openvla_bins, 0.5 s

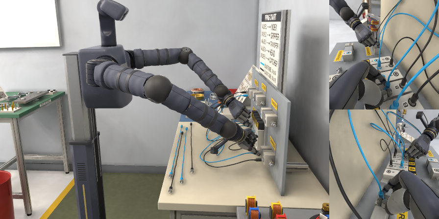R 378 174 1325, 78 61 13, 4 -26 97, 0, tips 17 37 124, 17 58 125, 6 44 65, -10 41 57, -21 41 52. L 408 72 1554, 77 64 2, 19 -26 95, 0, tips 19 -36 124, 17 -56 125, 6 -44 65, -10 -41 57, -21 -40 52. Base. Camera 604, -3 -97 -26

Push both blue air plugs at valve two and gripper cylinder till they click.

121 128 130 128 128 128 1 128 128 128 128 128 128 128 129 127 128 129 127 128 129 127 121 129 128 128 128 128 0 129 128 127 129 128 127 128 128 127 127 126 126 128 127 127 128 128 128
